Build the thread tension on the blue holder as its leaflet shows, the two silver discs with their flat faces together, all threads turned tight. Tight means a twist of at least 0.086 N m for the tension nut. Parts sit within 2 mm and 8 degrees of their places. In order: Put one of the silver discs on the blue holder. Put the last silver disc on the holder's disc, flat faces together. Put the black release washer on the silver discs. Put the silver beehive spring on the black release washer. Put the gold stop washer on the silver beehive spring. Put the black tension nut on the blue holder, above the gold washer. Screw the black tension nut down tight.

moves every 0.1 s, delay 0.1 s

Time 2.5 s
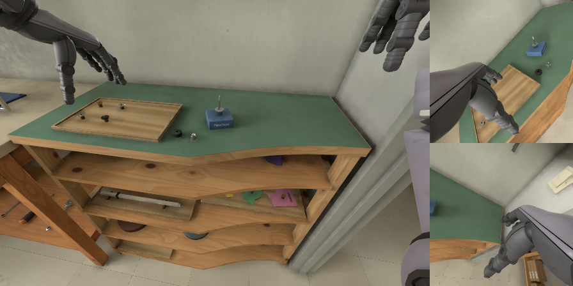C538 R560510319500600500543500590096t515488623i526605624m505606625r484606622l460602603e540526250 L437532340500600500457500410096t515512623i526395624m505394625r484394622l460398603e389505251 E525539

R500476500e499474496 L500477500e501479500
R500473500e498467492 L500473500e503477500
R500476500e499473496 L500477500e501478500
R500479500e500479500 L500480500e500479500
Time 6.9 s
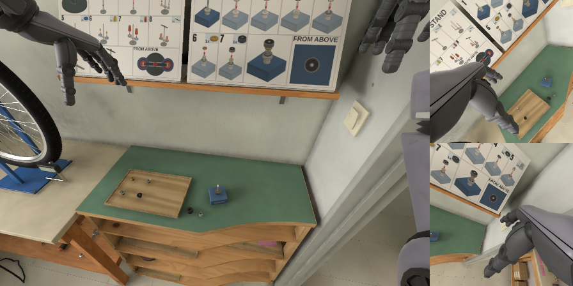C539 R556510318500600500543500590096t515488623i526605624m505606625r484606622l460602603e536526249 L433532339500600500457500410096t515512623i526395624m505394625r484394622l460398603e385505250 E525539

hold
hold
E500494
E500476
E500454
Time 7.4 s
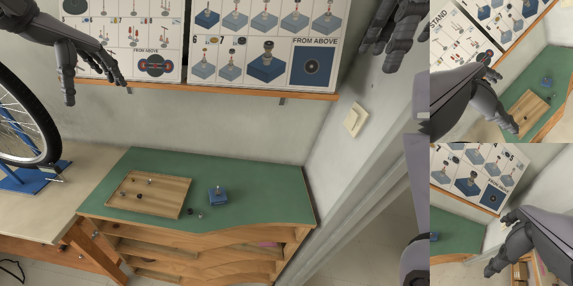C539 R556511318500600500543500590096t515488623i526605624m505606625r484606622l460602603e536527249 L433532339500600500457500410096t515512623i526395624m505394625r484394622l460398603e385506250 E525537

E500444
E500455
R500500500
hold
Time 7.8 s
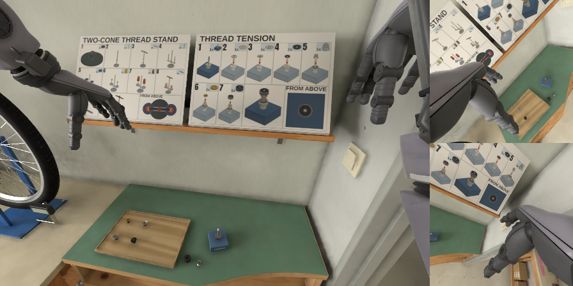C527 R559519317500600500544500590096t515488623i526605624m505606625r484606622l460602603e539535248 L437541340500600500456500410096t515512623i526395624m505394625r484394622l460398603e388514252 E525526

hold
hold
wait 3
Lm500504500
Lm500524497r501516501l501505502
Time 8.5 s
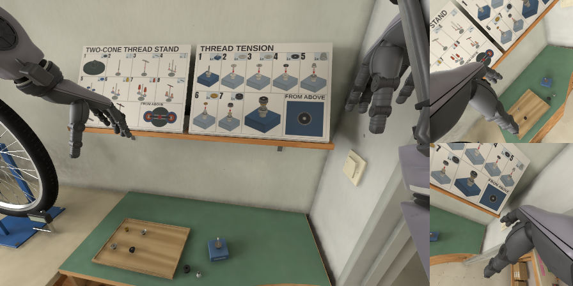C526 R555522318500600500543500590096t515488623i526605624m505606625r484606622l460602603e536538249 L433544340500600500457500410096t515512623i526395624m505394625r484394622l460398603e385517250 E525525

Lm500551480r504544492l506528506
Li500501500m500556456r505562465l512557491
Lm500536456r503549448l511558462
Lm500513472r501523456l506534453
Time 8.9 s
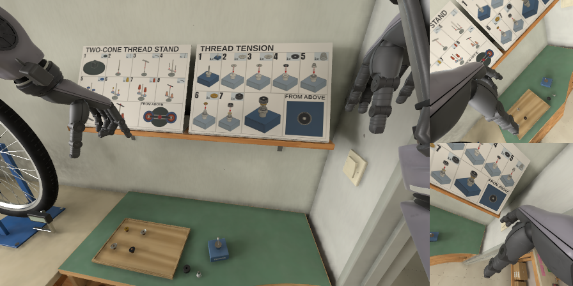C526 R555522318500600500543500590096t515488623i526605624m505606625r484606622l460602603e536538249 L433544340500600500457500410072t515512623i526396625m505454587r489456591l472454595e385517250 E525525

Lm500503491l501509468
Lm500501495r500501493l500499487
L499500500t500499500i500504501r500499496l500500495
L491499503499500501500t500496501i499509501r500499497
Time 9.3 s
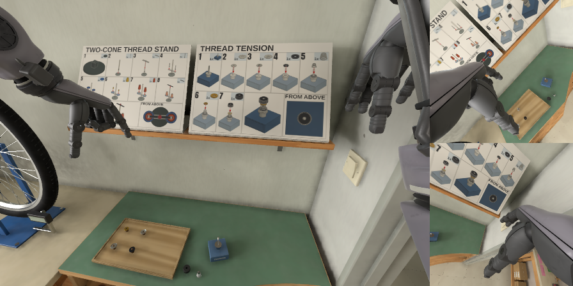C526 R555522318500600500543500590096t515488623i526605624m505606625r484606622l460602603e536538249 L433544340500600500457500410071t515512623i526396625m505457575r489461568l473463561e385517250 E525525

L480500507497500502500t500493501i499511501
L474509510494505502500t500490501i499511500
L476522511492510500500t500489501i499510495
L485531510492514497500t500489497i499511490
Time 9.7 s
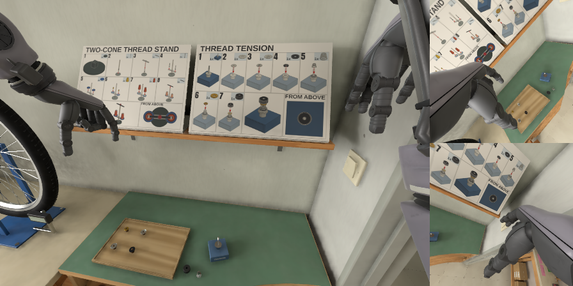C526 R555522318500600500543500590096t515488623i526605624m505606625r484606622l460602603e536538249 L423548343498600492451493413053t515502624i524411625m505457575r489460566l473463559e382522256 E525525

L496535508494516495500t500489492i499511486
L505535505496516493500t500489487i499510488
L509534504497516492500t500490487i499509494
L512533503499515490500t500490491i500503498
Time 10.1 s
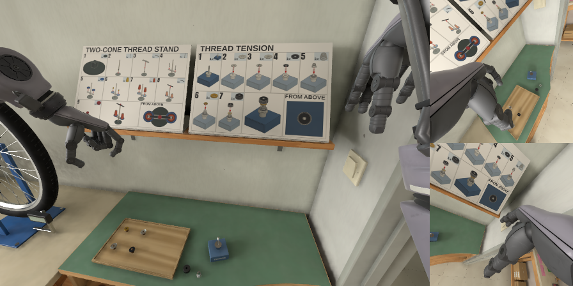C526 R555522318500600500543500590096t515488623i526605624m505606625r484606622l460602603e536538249 L424562345505599485431492428031t515487613i523425610m505457575r489460566l473463559e377531264 E525525

L514531502500514489500t500491496i500504500
L516530501501513487500t500497499i500503500
L516528501502512486500t500497500
L517526501503510486500t500498499i500502499m500500499
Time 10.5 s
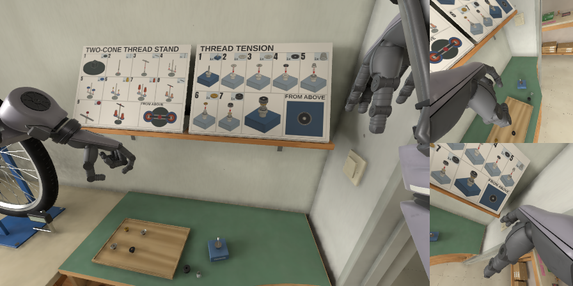C526 R555522318500600500543500590096t515488623i526605624m505606625r484606622l460602603e536538249 L431575346520597484418507443022t515480609i523429610m505457575r489460566l473463559e373541268 E525525

L517524501504509485500t500500499i500501500
L517522501506507484500t500500499
L517521501506506483500t500500501i500499500
L516519502507503483500t500499500m500500501
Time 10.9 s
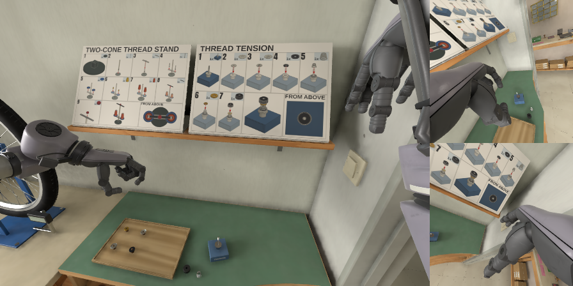C526 R555522318500600500543500590096t515488623i526605624m505606625r484606622l460602603e536538249 L440584346539591488417530454021t515479608i523430610m505457574r489460566l473463559e368551270 E525525

L515518504507501483500
L513516505508499483500t500499500
L511515507508497484500
L509515509508494485500
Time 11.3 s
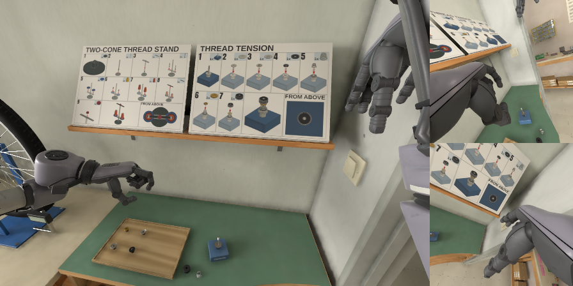C526 R555522318500600500543500590096t515488623i526605624m505606625r484606622l460602603e536538249 L446591349560580498427554458020t516478608i523429609m505457575r489460566l473463559e363563271 E525525

L506515511508491486500
L502515513508488488500
L499517515508486490500
L496519517507485493500
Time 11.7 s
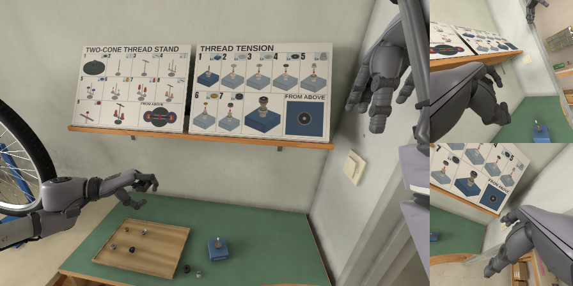C526 R555522318500600500543500590096t515488623i526605624m505606625r484606622l460602603e536538249 L448597355572567517445571455020t516478609i523429609m505457575r489460566l473463559e359578269 E525525

L493522518506483495500
L489526519504482498500
L486530520502482501500
L484533520500482505500
